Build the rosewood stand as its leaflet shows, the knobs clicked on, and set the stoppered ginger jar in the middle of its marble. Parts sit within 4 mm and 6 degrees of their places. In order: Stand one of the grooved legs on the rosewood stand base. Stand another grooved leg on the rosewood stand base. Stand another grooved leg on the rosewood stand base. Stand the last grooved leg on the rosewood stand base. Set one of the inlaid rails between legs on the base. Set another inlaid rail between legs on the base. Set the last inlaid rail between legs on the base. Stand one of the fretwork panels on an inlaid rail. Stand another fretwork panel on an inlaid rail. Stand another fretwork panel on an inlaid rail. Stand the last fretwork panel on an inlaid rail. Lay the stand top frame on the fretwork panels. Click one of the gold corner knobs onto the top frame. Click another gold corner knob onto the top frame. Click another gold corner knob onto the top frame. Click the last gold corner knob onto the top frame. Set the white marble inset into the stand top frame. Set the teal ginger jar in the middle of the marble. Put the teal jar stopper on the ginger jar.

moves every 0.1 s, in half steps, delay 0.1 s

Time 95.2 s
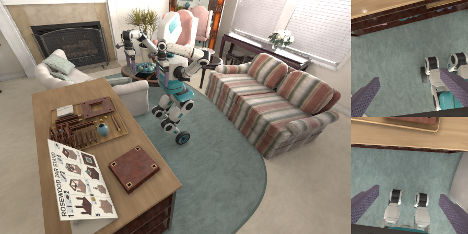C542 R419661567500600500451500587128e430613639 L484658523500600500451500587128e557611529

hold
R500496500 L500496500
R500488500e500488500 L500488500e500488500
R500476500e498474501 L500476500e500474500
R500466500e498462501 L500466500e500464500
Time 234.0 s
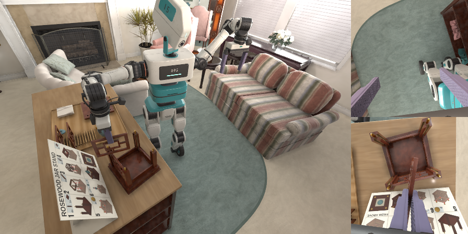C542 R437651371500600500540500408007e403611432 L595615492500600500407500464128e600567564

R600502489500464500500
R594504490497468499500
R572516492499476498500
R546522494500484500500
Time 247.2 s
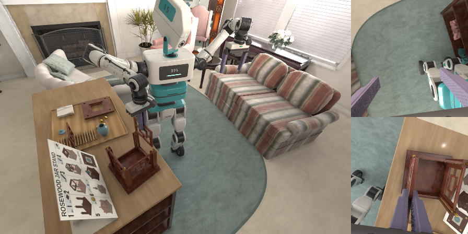C542 R467655397499600500428499431007e409581444 L595615492500600500407500464128e600568564

R497506499502500499500
R496514500
R497522499
R499528498
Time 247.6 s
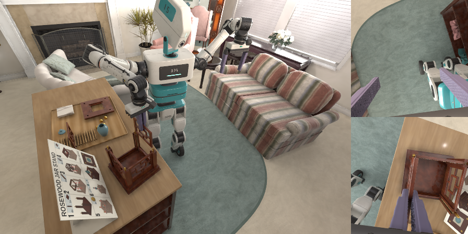C542 R466657397500600501428500431007e408582444 L595615492500600500407500464128e600568564

R500528500
R500526500
R500524500
R500528500
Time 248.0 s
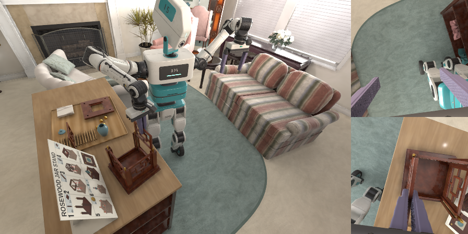C542 R466663397500600501428500431007e408583442 L595615492500600500407500464128e600568564

R500546500
R500566500
R500578500
R500580500
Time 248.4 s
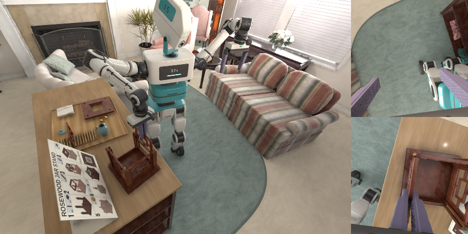C542 R466675397499600501428500431007e408586440 L595615492500600500407500464128e600568564

R500572500
R500558500
R500542500
R500526500500500500513
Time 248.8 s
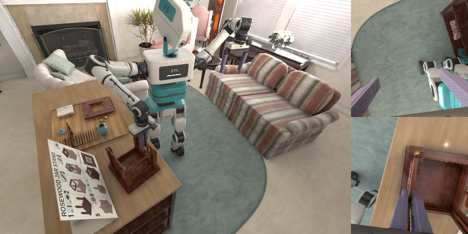C542 R466690397499600501428500431007e410591436 L595615492500600500407500464128e600568564

R500510500
R500502500
hold
hold
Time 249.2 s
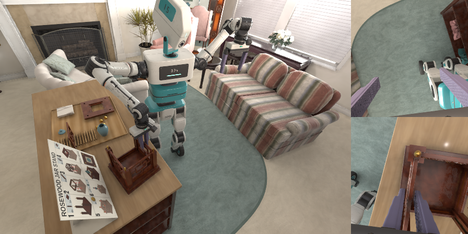C542 R466692397499600501428500431020e411593435 L595615492500600500407500464128e600568564

hold
R500462500
R498422501
R496400500500502500500
R487400496501508502500
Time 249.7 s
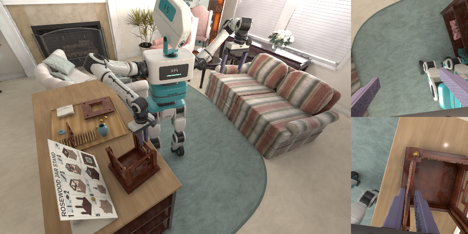C542 R466681397500600501427500431020e409590438 L595615492500600500407500464128e600568564

R462416488502526504500
R438438485501544506500
R424464483501554506500
R420482485501556506500
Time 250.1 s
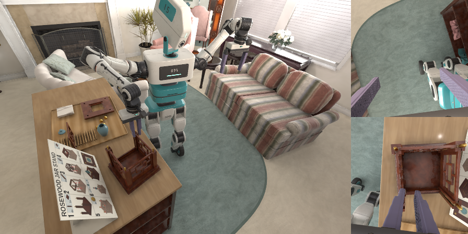C542 R456664395497600501413498451020e405584444 L595615492500600500407500464128e600568564

R419494488499556507500
R420498490499554507500
R421498491498554505500
R421498491497556504500
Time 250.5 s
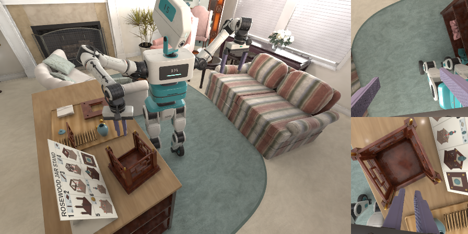C542 R438663392494600503401495492020e398585449 L595615492500600500407500464128e600568564

R419498497498556505500
R421498500498554505500
R422498502497554504500
R421498505497554504500e464520526
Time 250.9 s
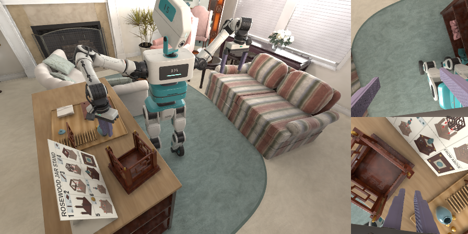C542 R421662391493600504406492534020e391587454 L595615492500600500407500464128e600568564

R421500508497556504500
R422506511496556502500
R424508515496554502500
R425512516497554504500
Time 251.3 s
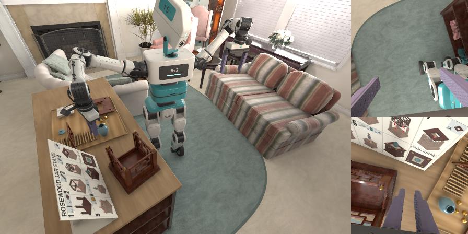C542 R403663393494600504429493570020e382592460 L595615492500600500407500464128e601568564

R426514518497554504500
R426514523496556502500
R427516524496556502500e471530540
R427518529496554502500e479514538
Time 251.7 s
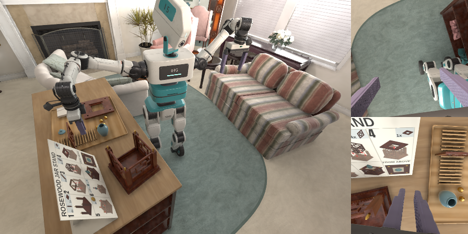C542 R389665397495600504460495592020e374600467 L595615492500600500407500464128e601568564

R429518532496554502500e485496541
R432518533498556501500
R432520538498556501500
R433522540497554499500
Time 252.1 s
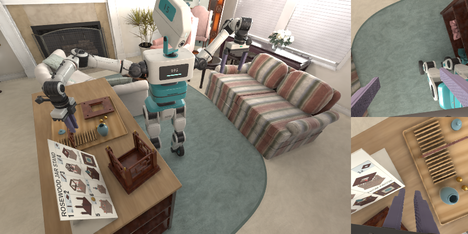C542 R371670404497600503508497600020e371601476 L595615492500600500407500464128e601568564

R435522540497554499500
R437524544498554501500
R439526547498556501500
R440526549497556499500
